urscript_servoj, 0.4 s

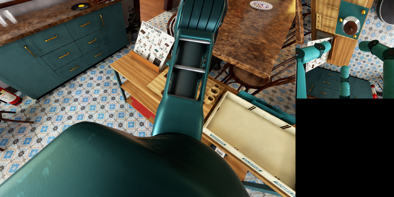R joints -24 106 44 -28 -109 -154, 614 180 649, 13 5 -99, -93 34 -10, 60, tips 0 -38 152, 33 19 152, -33 19 152. Torso joints 679. Base. Head 38 59. Camera 84 42 779, 41 32 -85, 62 -79 0
servoj([-0.4144, 1.8493, 0.7720, -0.4927, -1.8971, -2.6885])
rq_move(152)
set_thumb([0.000, -0.038, 0.152])
set_index([0.033, 0.019, 0.152])
set_middle([-0.033, 0.019, 0.152])
set_torso([0.679])
set_base([0.000, 0.000, 0.0000])
set_head([0.6646, 1.0236])

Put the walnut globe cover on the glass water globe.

halt
